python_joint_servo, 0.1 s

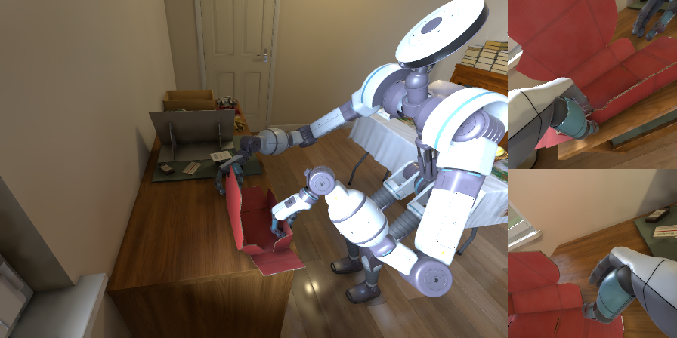R joints 58 35 -30 97 59 -48 56, 810 -97 43, 4 82 -57, 98 -13 -12, 45, tips 22 25 153, 30 90 154, 6 91 154. L joints 51 27 -24 123 19 -101 35, 646 161 33, -9 0 -100, -100 -2 9, 0, tips 21 -51 153, 29 -68 154, 6 -68 154. Torso joints 401. Base. Camera 926 737 726, -21 -80 -56, -97 23 4
right.servo_j([1.012, 0.603, -0.520, 1.701, 1.023, -0.845, 0.975])
right.gripper.move(0.045)
right.move_thumb(0.022, 0.025, 0.153)
right.move_index(0.030, 0.090, 0.154)
right.move_middle(0.006, 0.091, 0.154)
left.servo_j([0.883, 0.478, -0.419, 2.154, 0.336, -1.761, 0.610])
left.gripper.move(0.000)
left.move_thumb(0.021, -0.051, 0.153)
left.move_index(0.029, -0.068, 0.154)
left.move_middle(0.006, -0.068, 0.154)
torso.move(0.401)
base.move(0.000, 0.000, 0.000)

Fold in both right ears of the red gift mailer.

right.servo_j([1.017, 0.600, -0.522, 1.694, 1.024, -0.846, 0.972])
right.gripper.move(0.046)
right.move_index(0.030, 0.090, 0.155)
left.servo_j([0.862, 0.479, -0.427, 2.131, 0.326, -1.731, 0.607])
left.move_thumb(0.025, -0.082, 0.140)
left.move_index(0.029, -0.050, 0.146)
left.move_middle(0.007, -0.058, 0.150)
